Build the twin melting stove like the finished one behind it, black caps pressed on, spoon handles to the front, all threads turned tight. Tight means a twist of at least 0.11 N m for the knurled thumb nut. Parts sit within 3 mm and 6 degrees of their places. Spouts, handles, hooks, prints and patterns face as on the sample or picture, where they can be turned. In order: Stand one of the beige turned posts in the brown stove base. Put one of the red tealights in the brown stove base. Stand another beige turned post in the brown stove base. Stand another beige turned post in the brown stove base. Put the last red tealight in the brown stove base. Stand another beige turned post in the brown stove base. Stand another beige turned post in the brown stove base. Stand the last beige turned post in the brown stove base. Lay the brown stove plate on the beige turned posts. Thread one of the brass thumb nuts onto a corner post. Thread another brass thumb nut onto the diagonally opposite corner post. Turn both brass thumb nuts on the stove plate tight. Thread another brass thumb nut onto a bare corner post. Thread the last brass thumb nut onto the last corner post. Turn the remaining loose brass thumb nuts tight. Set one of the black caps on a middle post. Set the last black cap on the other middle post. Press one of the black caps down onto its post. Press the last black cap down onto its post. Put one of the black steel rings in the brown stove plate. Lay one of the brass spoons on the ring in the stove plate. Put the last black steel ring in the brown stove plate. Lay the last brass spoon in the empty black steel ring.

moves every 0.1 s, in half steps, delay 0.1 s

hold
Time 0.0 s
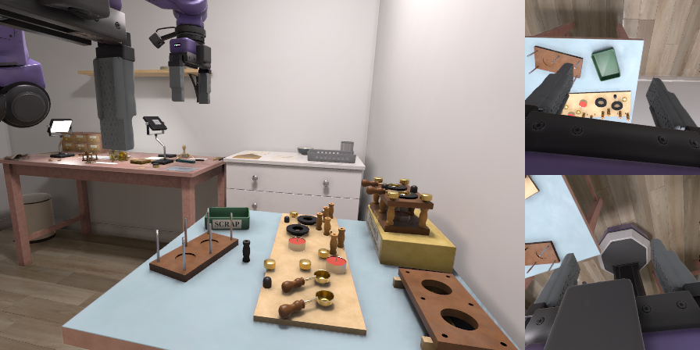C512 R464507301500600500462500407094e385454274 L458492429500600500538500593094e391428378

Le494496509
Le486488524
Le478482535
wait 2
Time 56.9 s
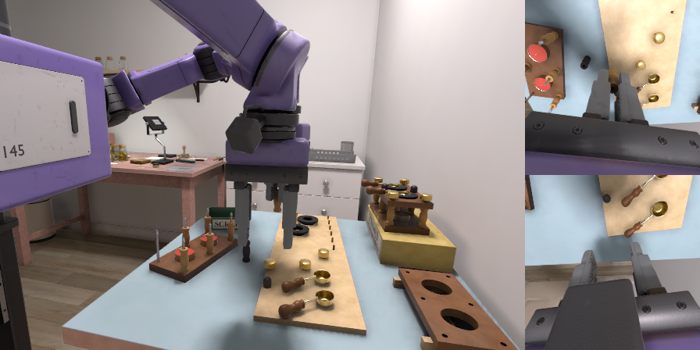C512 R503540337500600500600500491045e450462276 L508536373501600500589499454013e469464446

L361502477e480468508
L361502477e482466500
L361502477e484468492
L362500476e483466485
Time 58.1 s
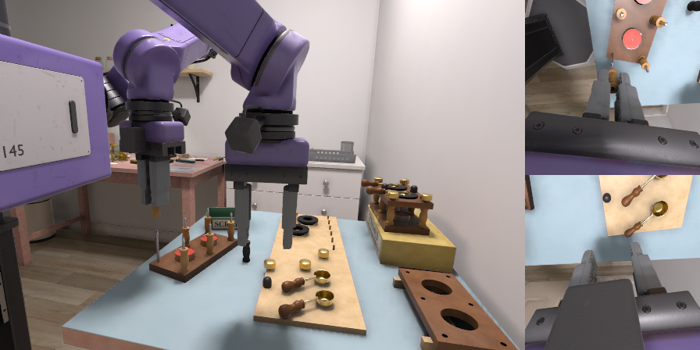C512 R503540337500600500600500491045e450462276 L457536365500600500589500454013e462451443

L500518500
L500536500
L500544500
L500546500
L500566500e523530480
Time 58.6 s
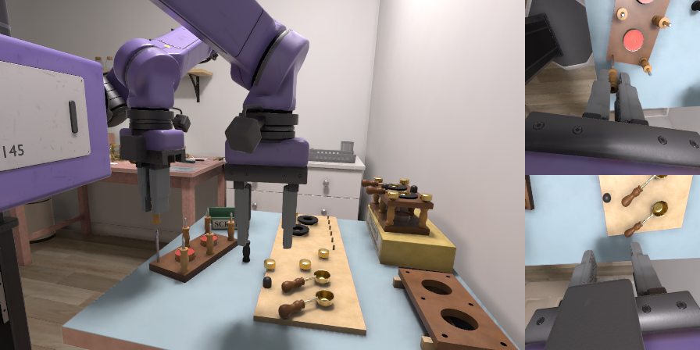C512 R503540337500600500600500491045e450462276 L457540365500600500589500454013e463452441

L500590500e531542473
L498590499e530544471
L500572500500500500512
L500538500
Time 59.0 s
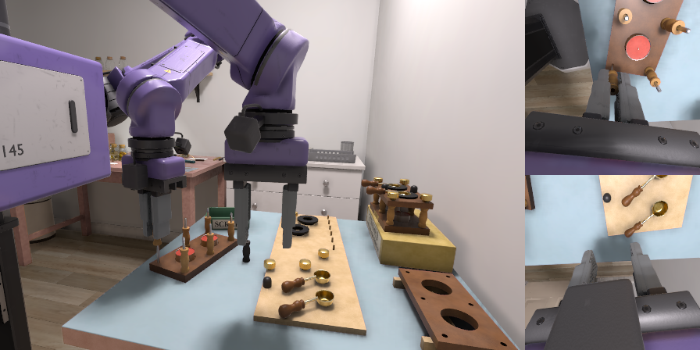C512 R502539337500600500600500491045e450461276 L457550365500600500589500454013e467457438

hold
hold
L498494499
L500456500
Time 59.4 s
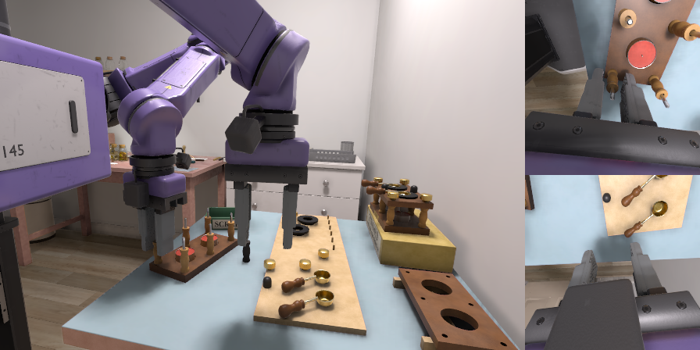C512 R503539337500600500600500491045e450462276 L457557365500600500589500454025e469460436

L500418500
L500404500e470460532
L497418501
L497444501
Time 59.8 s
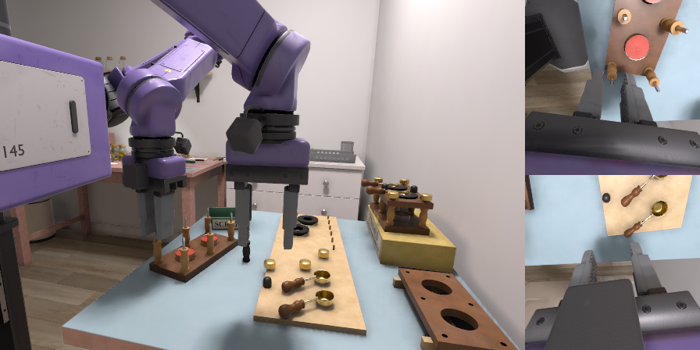C512 R503540337500600500600500491045e450462276 L457548364500600500589500454025e465455439

L499464502
L502480501
L499490502
hold
